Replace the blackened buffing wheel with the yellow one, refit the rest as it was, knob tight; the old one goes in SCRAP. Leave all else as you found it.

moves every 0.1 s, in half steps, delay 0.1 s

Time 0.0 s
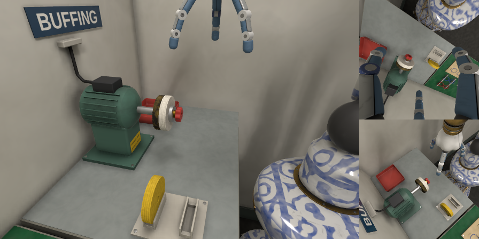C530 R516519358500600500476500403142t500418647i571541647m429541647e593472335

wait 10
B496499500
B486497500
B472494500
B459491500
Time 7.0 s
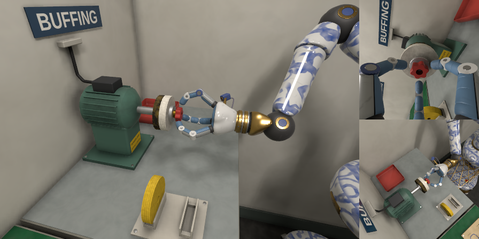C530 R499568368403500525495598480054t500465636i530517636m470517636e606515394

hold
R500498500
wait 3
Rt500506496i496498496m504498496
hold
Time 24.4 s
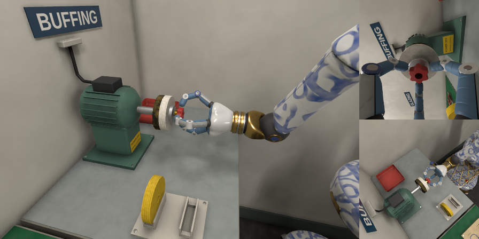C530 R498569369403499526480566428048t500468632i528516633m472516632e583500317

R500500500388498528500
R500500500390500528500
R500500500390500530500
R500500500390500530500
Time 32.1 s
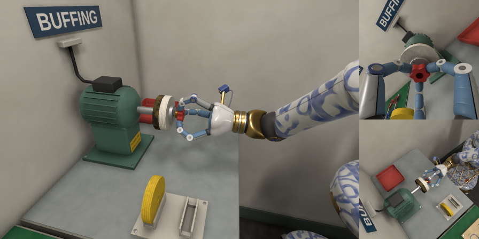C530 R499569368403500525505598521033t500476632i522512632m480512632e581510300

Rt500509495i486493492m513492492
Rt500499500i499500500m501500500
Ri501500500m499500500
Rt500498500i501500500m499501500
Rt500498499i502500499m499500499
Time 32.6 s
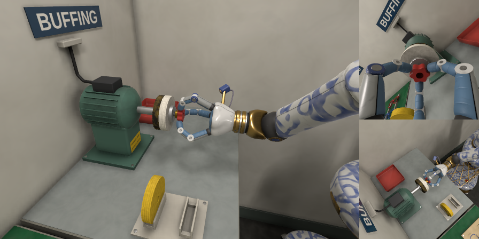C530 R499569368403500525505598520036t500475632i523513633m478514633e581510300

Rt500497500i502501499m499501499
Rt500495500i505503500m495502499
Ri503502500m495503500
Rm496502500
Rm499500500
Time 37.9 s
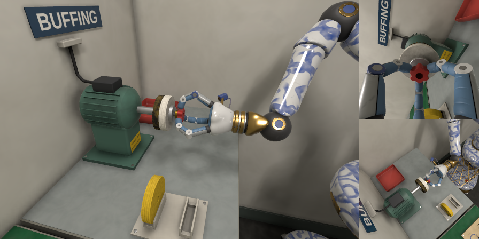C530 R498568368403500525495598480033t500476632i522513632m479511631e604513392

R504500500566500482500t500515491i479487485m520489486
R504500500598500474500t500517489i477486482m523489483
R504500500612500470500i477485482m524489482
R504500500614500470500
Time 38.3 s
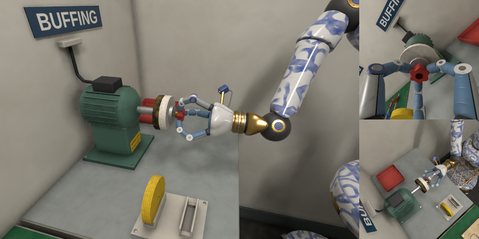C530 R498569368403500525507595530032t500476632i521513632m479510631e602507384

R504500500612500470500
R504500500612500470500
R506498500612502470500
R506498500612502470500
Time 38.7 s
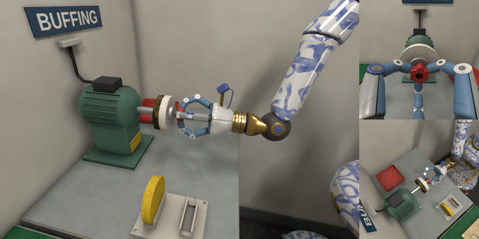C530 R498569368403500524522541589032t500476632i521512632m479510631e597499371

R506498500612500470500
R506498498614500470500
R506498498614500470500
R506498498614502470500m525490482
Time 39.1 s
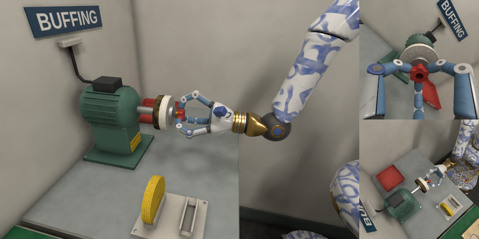C530 R498569368403500525523459588032t500477632i521512632m479510631e594495360

R506498498612502470500
R506498498612500470500
R506498498612500468500
R506498498614500470500
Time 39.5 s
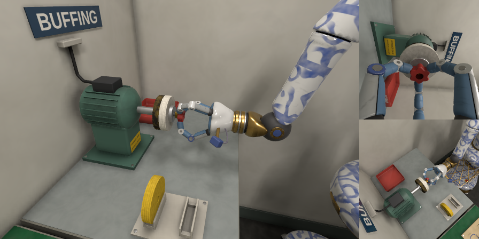C530 R498569369403500525508405530032t500477632i522512632m479511631e591494351

R506498498614500470500
R506498498612502470500
R506500496612502470500
R506500496614500470500
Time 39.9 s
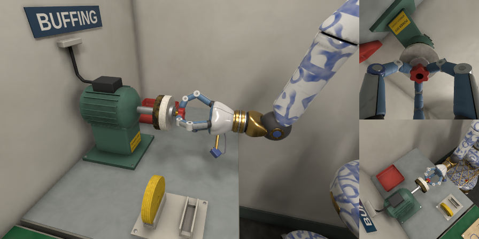C530 R499569369403500525487413451032t500477632i522512632m479511631e589493342

R506500496612500470500
R506500498612500470500
R508500498612500470500
R508502498612500470500
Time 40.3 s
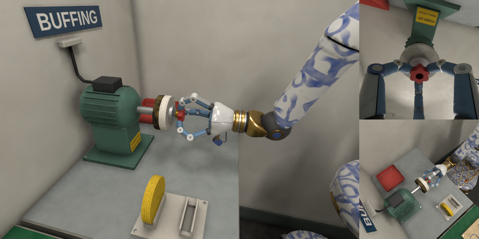C530 R499569368403500525476480405032t500477632i522512632m479511631e587495332

R508502498612500470500
R506500498612500472500
R500500498614500472500
R500498498612502472500t500516490m525491482
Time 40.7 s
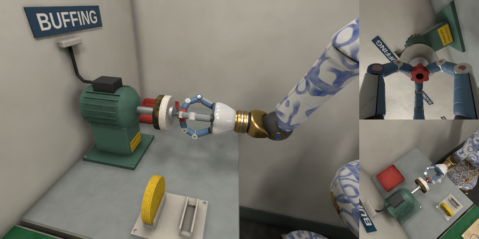C530 R500569368403500524480559422032t500477631i522512632m480511631e585497322

R502500500610502472500
R500500500612500472500
R500498500610500472500
R500498498586500478500
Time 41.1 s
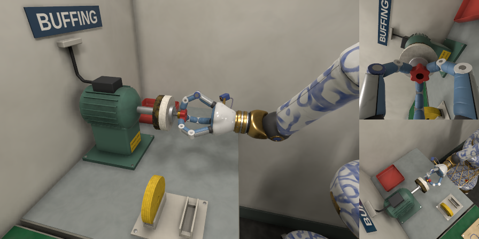C530 R500569368403500524498600491032t500477631i523512632m480512631e582505308

R500498498544502488500
R500500502512502498500i475487481
Rt500515491i476488483m522490485
Rt500511494i480490488m518493489
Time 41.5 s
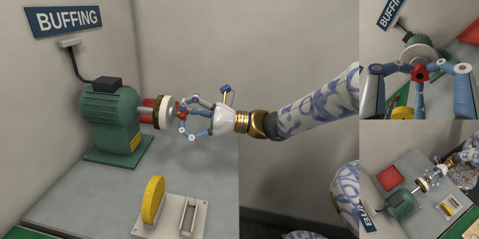C530 R500569368403500525505598521032t500477631i523512632m480512631e581510300

Rt500506497i489494495m510496495
Rt500501500i499499500m501500500
Rt500499500i500499500m499500500
Rt500499500i500499499m499500500
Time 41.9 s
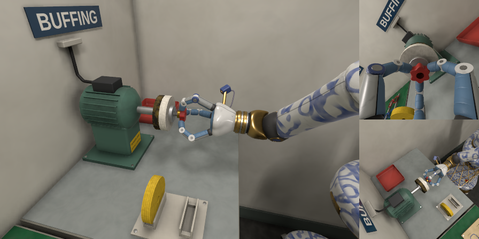C530 R500569368403500525505598520035t500476632i524513633m480513631e581511300

Rt500498500i500500499m499500500
Rt500498500i501500499m499501500
Rt500494500i504502500m495503500
Rt500494500i504503500m494503500
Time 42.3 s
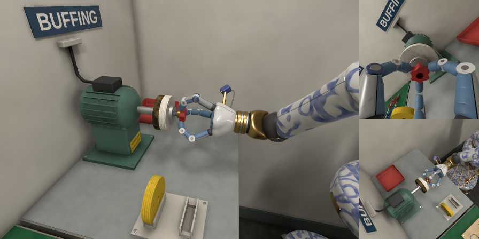C530 R500569368403500525505598520039t500473632i525513632m478514632e581511300

Rt500496500i503503500
Ri501502500m497501501
R500500500476500506500i499500500m499500501
R498500500434500518500t500500501m500500501
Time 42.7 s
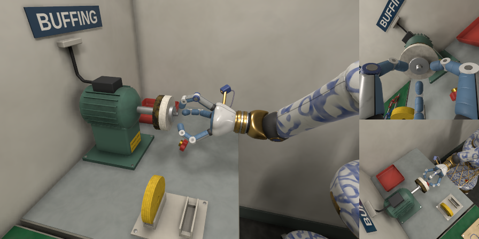C530 R500569368403500525505598519049t500468632i529516633m472516632e581511300

R498500502400500526500
R496500502390500528500
R498498500388500530500
R500498500390498530500
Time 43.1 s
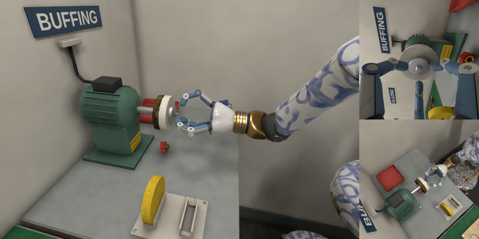C530 R499569368403500526487586451048t500468633i528516633m472516633e582503311

R500498500390498530500
R500500500390498528500
R500500500388498528500
R500500500388500528500
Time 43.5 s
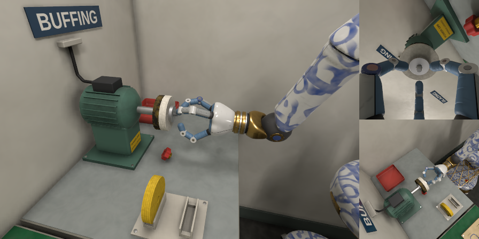C530 R499569368403500525475520405048t500468633i527516633m472516633e585497324

R500500500390500528500
R500498500390500530500
R500500500390498530500
R500500500390498530500
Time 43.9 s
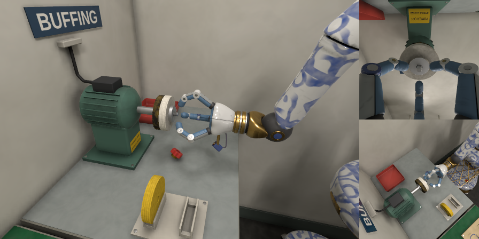C530 R499569368403500526479440422048t500468633i527516633m472516633e587494334

R500500502390498530500
R500498500388500530500
R500500500388500528500
R502500500388498528500
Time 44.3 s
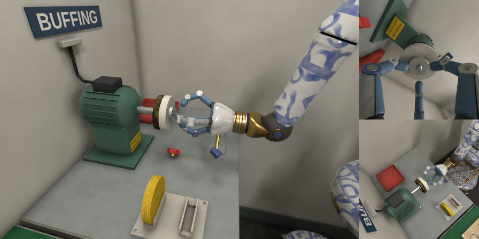C530 R499569368403500526498400491048t500468633i527516633m472516633e589494344

R502500500390498530500
R500500500390500530500
R500500500390500530500
R500500502390500530500
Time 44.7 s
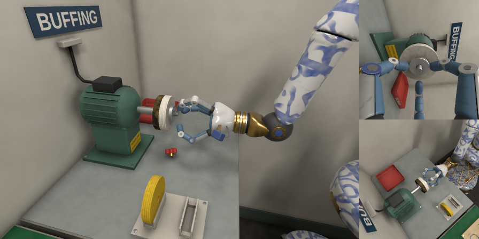C530 R499569368403500526517426565048t500468633i527516633m472516633e592494352

R500500500390498530500
R500500500388498530500
R500500500390500530500
R500500500390500530500e516518558
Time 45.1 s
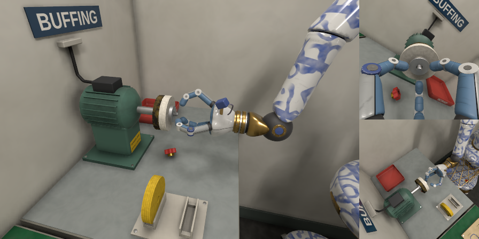C530 R499569368403500525525501597048t500468633i527516633m472516633e595496362

R500500500390500530500
R500498502390500530500
R500500500390498530500
R500500500390498530500
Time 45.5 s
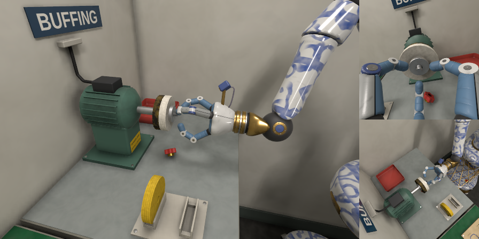C530 R499569368403500526517575564048t500468633i527516633m472516633e598500374

R500500500390500530500
R500500500390500530500
R500498500414498524500
R502498500456498512500
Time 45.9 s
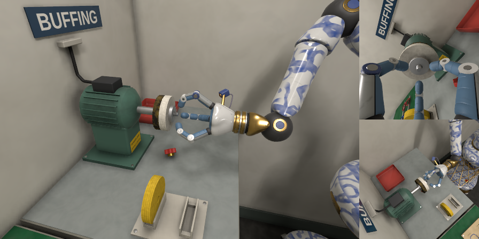C530 R499569368403500526498600491048t500468633i527516633m472516633e603510389

hold
hold
hold
Rt500504500i496498500m504497500
hold
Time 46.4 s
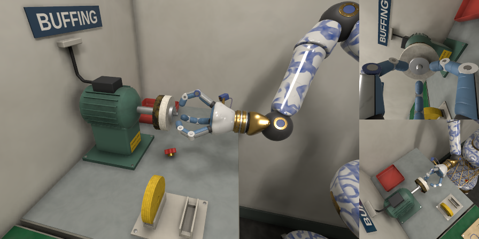C530 R499568368403500525495598480048t500468633i527516633m472516633e605513392

Ri496498500m505497500
Rt500504500i496498500m505497500
Rt500506500i496498500m505498500
Ri496498500m505497500
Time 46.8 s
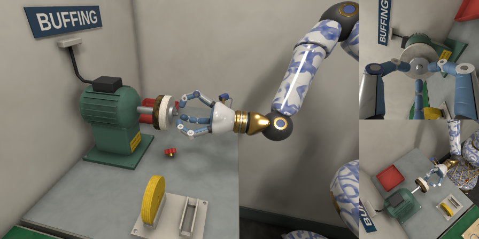C530 R499568368403500525495598480038t500473633i523513633m477513633e605513392

Rt500504500i496497500m505497500
Rt500503500i496497500m505497500
Rt500503500i496497500m505497500
Rt500503500i496498500m505497500
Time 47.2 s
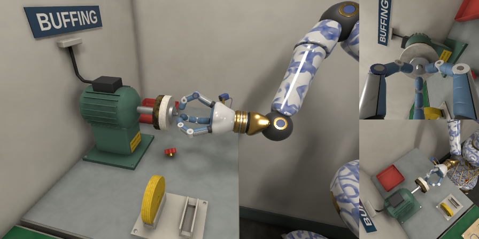C530 R499568368403500525495598480026t500478633i519511633m483510633e605513392

Rt500504500i495498500m505497500
Rt500504500i495498500m505497500
Rt500505500i496498500m505497500
Rt500505500i496497500m505497500
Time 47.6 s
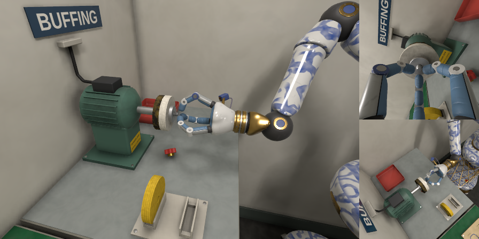C530 R499568368403500525495598480015t500483633i514508633m488507633e605513392

Rt500505500i496497500m505497500
Rt500505500i496497500m505497500
Rt500505500i495497500
Rt500505499i495498499m503499499
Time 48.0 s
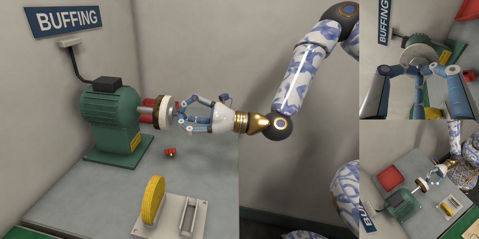C530 R499568368403500525495598480003t500489633i509505633m494503633e605513392

R500500500524500494500t500506500i495498500m502499499
R500500500566500482500t500502498i497499498m504498497
R500500500598500474500t500503498i496498497m505497496
R500500500610500472500t500503497i495497496
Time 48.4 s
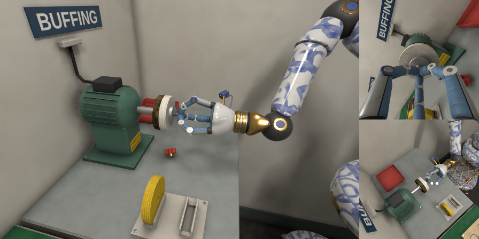C530 R499569368403500525501600501000t500492634i507504634m494504635e604510389

R500498500612500470500
R500498500610502470500
R502498500610502472500
R502500500612500470500
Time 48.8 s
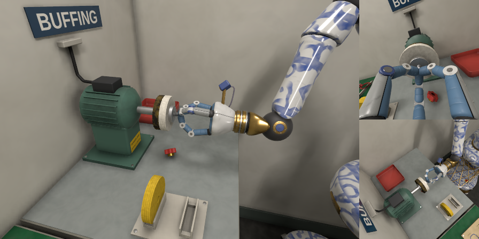C530 R499569368403500525519566573000t500492633i507504633m494503634e598500374

R500500500612500470500i496498497
R500500500610502470500t500503498
R500500500610502470500
R502500500610500470500m504497496
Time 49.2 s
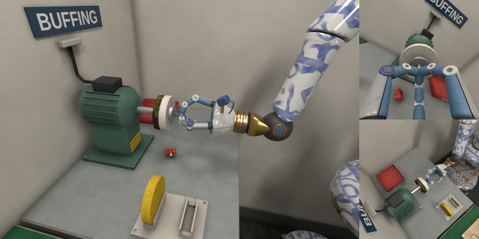C530 R499569368403500525525488596000t500492633i507504633m494503634e595496363

R502500500610500470500i497498497
R500500500612500470500m504497497
R500500500610500470500
R500498500610500472500t500502498
